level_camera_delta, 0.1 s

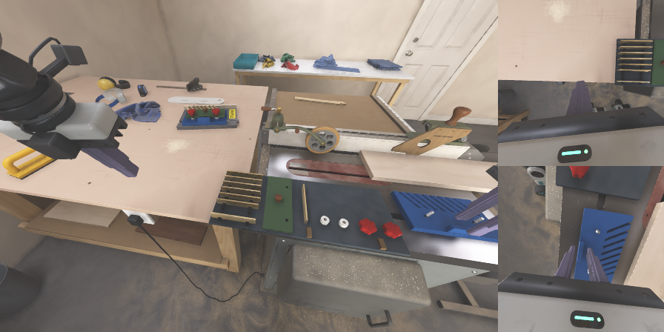R 554 392 199, 0 100 1, 16 -1 99, 30. L -260 259 256, 0 95 31, 100 0 0, 0. Base. Head 0 44. Camera 1372, 0 69 72, 100 0 0

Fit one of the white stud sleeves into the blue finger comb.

R496494500500502500500 L500500500500500500501 B500500500 E500500
